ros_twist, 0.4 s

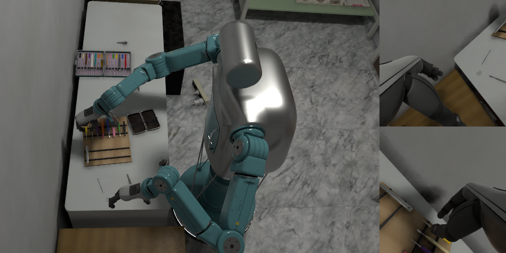R 636 -35 246, 2 -6 -100, 100 8 2, 7, tips 15 31 124, 15 62 126, 7 44 74. L 465 322 334, 0 0 -100, -100 0 0, 96, tips 15 12 123, 21 -106 124, 4 -106 125. Base. Camera 471 874 1598, -15 -56 -82, -99 9 13

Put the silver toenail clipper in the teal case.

right_twist: {linear: {x: 0.001, y: 0.158, z: 0.000}, angular: {x: 0.14, y: 0.07, z: 0.04}}
right_gripper: {position: 0.007}
right_thumb: {thumb_x: 0.000, thumb_y: 0.000, thumb_z: 0.000}
right_index: {index_x: 0.000, index_y: 0.000, index_z: 0.000}
right_middle: {middle_x: 0.000, middle_y: 0.000, middle_z: 0.000}
left_twist: {linear: {x: 0.000, y: 0.000, z: 0.000}, angular: {x: 0.00, y: 0.00, z: 0.00}}
left_gripper: {position: 0.096}
left_thumb: {thumb_x: 0.000, thumb_y: 0.000, thumb_z: 0.000}
left_index: {index_x: 0.000, index_y: 0.000, index_z: 0.000}
left_middle: {middle_x: 0.000, middle_y: 0.000, middle_z: 0.000}
cmd_vel: {linear: {x: 0.000, y: 0.000}, angular: {z: 0.000}}
